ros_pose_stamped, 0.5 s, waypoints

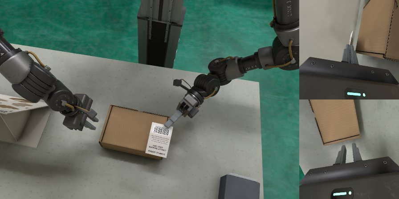R 484 -128 138, 0 34 -94, 100 0 0, 20. L 429 132 144, 84 -53 -16, -18 0 -98, 0. Base. Camera 721 106 943, -42 -7 -90, -22 97 3
right_pose: {position: {x: 0.4841, y: -0.1283, z: 0.1380}, orientation: {x: -0.696, y: -0.697, z: -0.123, w: 0.124}}
right_gripper: {position: 0.0196}
left_pose: {position: {x: 0.4288, y: 0.1322, z: 0.1439}, orientation: {x: -0.400, y: 0.647, z: -0.584, w: 0.285}}
left_gripper: {position: 0.0001}
base: {forward: 0.0000, left: 0.0000, turn_left: 0.000}

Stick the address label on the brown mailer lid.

right_pose: {position: {x: 0.4842, y: -0.1284, z: 0.1382}, orientation: {x: -0.696, y: -0.697, z: -0.123, w: 0.124}}
left_pose: {position: {x: 0.4048, y: 0.0287, z: 0.1409}, orientation: {x: -0.400, y: 0.645, z: -0.584, w: 0.289}}
left_gripper: {position: 0.0000}
